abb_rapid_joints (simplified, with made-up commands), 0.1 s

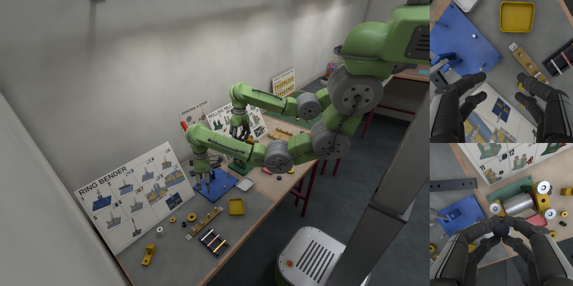R joints -37 37 16 57 55 -141 -156, 529 137 206, 0 0 -100, -39 -92 0, 2, tips 20 -9 146, 18 9 147, -18 8 146, -18 -9 147. L joints 30 8 38 64 127 140 52, 488 432 148, 0 -1 -100, -72 70 -1, 49, tips 19 33 147, 18 -32 146, -18 -32 146, -18 32 146. Torso joints 831. Base. Camera -63 849 841, 61 -55 -58, -71 -71 -7
T_ROB_R: MoveAbsJ [-36.7,37.1,15.8,56.8,54.8,-141.2,-155.8], v10, fine, tool0;
T_ROB_R: g_MoveTo 1.9;
T_ROB_R: Set_thumb [19.6,-8.5,145.9];
T_ROB_R: Set_index [18.4,9.3,146.6];
T_ROB_R: Set_middle [-18.4,8.5,145.6];
T_ROB_R: Set_ring [-18.4,-9.3,146.5];
T_ROB_L: MoveAbsJ [30.1,7.6,37.6,63.5,126.8,139.5,52.1], v10, fine, tool0;
T_ROB_L: g_MoveTo 48.9;
T_ROB_L: Set_thumb [18.7,32.5,146.8];
T_ROB_L: Set_index [18.4,-32.4,146.3];
T_ROB_L: Set_middle [-18.4,-32.4,146.2];
T_ROB_L: Set_ring [-18.4,32.2,146.4];
Set_torso [831.1];
Set_base [0.0,0.0,0.0];

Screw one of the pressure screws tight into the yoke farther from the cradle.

T_ROB_R: MoveAbsJ [-36.9,36.9,15.8,57.0,55.0,-141.5,-157.2], v10, fine, tool0;
T_ROB_R: g_MoveTo 1.6;
T_ROB_R: Set_thumb [18.7,-8.9,146.3];
T_ROB_R: Set_index [18.4,7.3,145.8];
T_ROB_R: Set_middle [-18.4,8.4,145.5];
T_ROB_R: Set_ring [-18.4,-8.0,146.0];
T_ROB_L: g_MoveTo 49.4;
T_ROB_L: Set_index [18.4,-32.2,146.1];
T_ROB_L: Set_middle [-18.4,-32.1,146.3];
T_ROB_L: Set_ring [-18.4,32.0,146.3];
